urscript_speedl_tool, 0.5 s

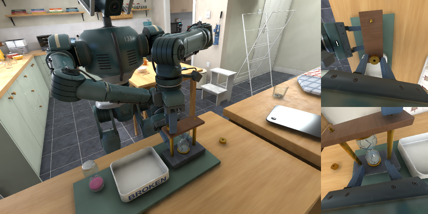R 37 391 431, 43 54 -72, -86 0 -51, 60. L 12 276 380, -1 100 0, 21 0 -98, 36. Base. Camera 437, -3 49 87, 100 7 0

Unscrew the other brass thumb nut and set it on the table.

speedl(in_tool([0.000, 0.000, 0.000, 0.00, 0.00, 0.00]), a=5) # right
rq_move(116) # right
speedl(in_tool([0.000, 0.000, 0.000, 0.00, 0.00, 0.87]), a=5) # left
rq_move(205) # left
set_base([0.000, 0.000, 0.000])
